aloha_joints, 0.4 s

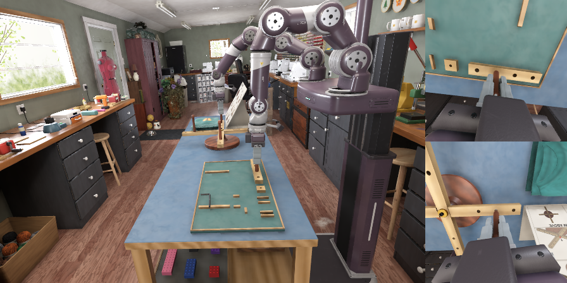R joints 21 60 1 78 0 41 -30, 526 -368 155, -1 0 -100, 16 -99 0, 15. L joints -2 33 44 99 2 2 -2, 372 177 76, 3 0 -100, -3 -100 0, 15. Torso joints 871. Base. Camera 466 1061 484, 8 -94 -34, -100 -6 -7
[-0.037, 0.584, 0.762, 1.730, 0.040, 0.031, -0.035, 0.16, 0.367, 1.043, 0.023, 1.355, -0.006, 0.723, -0.520, 0.15, 0.871, 0.000, 0.000, 0.000]

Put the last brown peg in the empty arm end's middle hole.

[-0.037, 0.586, 0.759, 1.731, 0.033, 0.030, -0.027, 0.00, 0.366, 1.059, 0.026, 1.345, -0.006, 0.715, -0.519, 0.00, 0.871, 0.000, 0.000, 0.000]
